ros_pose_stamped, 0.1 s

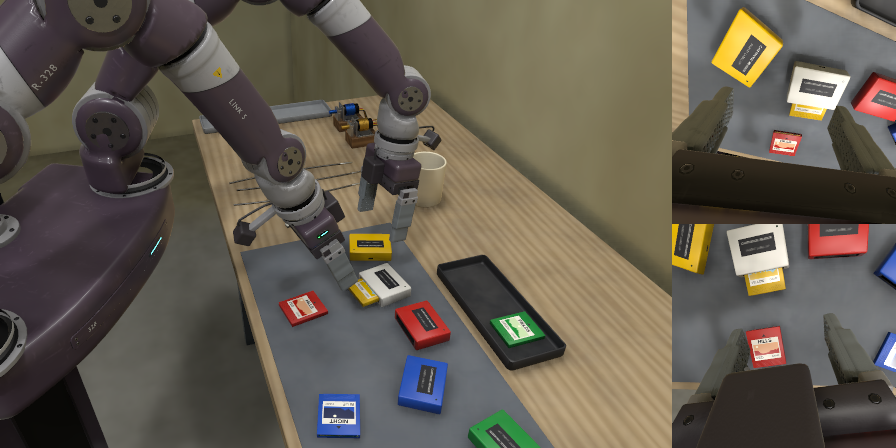R 402 133 118, 29 24 -93, 63 -78 0, 76. L 459 274 113, -10 -9 -99, 63 -78 1, 94. Base. Camera 533 -514 651, -16 80 -57, 98 19 0
right_pose: {position: {x: 0.4022, y: 0.1326, z: 0.1179}, orientation: {x: -0.925, y: -0.328, z: -0.179, w: 0.065}}
right_gripper: {position: 0.0759}
left_pose: {position: {x: 0.4589, y: 0.2735, z: 0.1132}, orientation: {x: 0.940, y: 0.333, z: -0.065, w: 0.026}}
left_gripper: {position: 0.0937}
base: {forward: 0.0000, left: 0.0000, turn_left: 0.000}

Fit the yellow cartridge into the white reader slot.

right_pose: {position: {x: 0.3990, y: 0.1235, z: 0.1281}, orientation: {x: -0.926, y: -0.327, z: -0.176, w: 0.063}}
left_pose: {position: {x: 0.4534, y: 0.2813, z: 0.1221}, orientation: {x: 0.940, y: 0.332, z: -0.068, w: 0.024}}
base: {forward: 0.0001, left: -0.0001, turn_left: 0.000}
